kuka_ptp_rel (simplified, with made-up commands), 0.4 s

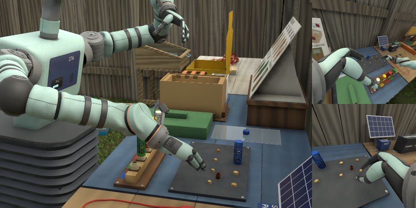R joints 80 70 -78 92 54 -39 125, 680 -253 902, 35 56 -75, 85 -53 0, 13, tips 13 22 105, 13 58 106, 6 37 62. L joints 86 71 -31 116 116 -80 113, 481 86 1185, -9 -78 -62, -99 2 13, 81, tips 13 10 103, 18 -89 104, 3 -89 105. Torso joints 186. Base. Camera 926 -1178 1351, -35 89 -29, 93 36 0

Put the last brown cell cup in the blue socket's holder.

R: PTP_REL {A1 2.75, A2 -6.04, A3 -2.07, A4 -10.56, A5 6.88, A6 4.12, A7 -9.74}
R: GRIP(12.9)
R: SET_thumb({thumb_x -1.0, thumb_y 0.0, thumb_z 0.0})
R: SET_middle({middle_x -1.0, middle_y -0.1, middle_z 0.8})
L: PTP_REL {A1 0.04, A2 0.07, A3 0.02, A4 0.13, A5 0.01, A6 0.00, A7 0.11}
